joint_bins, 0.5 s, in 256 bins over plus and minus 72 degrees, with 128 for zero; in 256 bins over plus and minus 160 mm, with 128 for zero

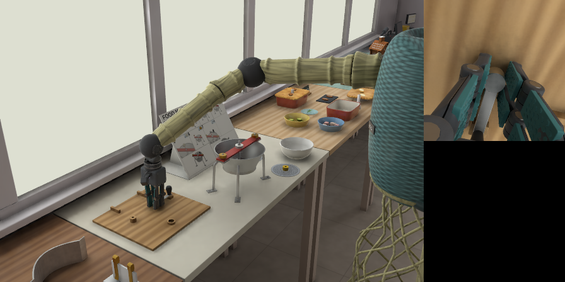R joints 87 21 63 63 -79 -64 -18, 923 -126 33, 0 0 -100, 85 -53 0, 20. Torso joints 813. Base. Camera 590 1313 916, 7 -91 -40, -100 -7 -2

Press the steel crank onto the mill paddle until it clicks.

141 136 128 144 130 121 133 21 125 128 128 128
